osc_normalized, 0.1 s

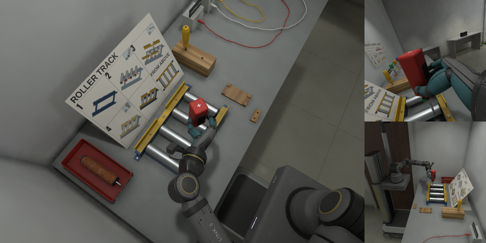R 489 -41 237, 70 -57 -44, -59 -80 11, 36, tips 13 17 104, 17 66 107, -2 65 109. Base. Camera 404 176 813, 19 -30 -94, -84 -54 0

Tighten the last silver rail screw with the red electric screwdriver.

[-0.061, 0.005, -0.004, -0.002, -0.003, -0.020, 0.48, 0.000, 0.000, 0.000, 0.000, 0.000, 0.000, 0.000, 0.000, 0.000, 0.000, 0.000, 0.000]
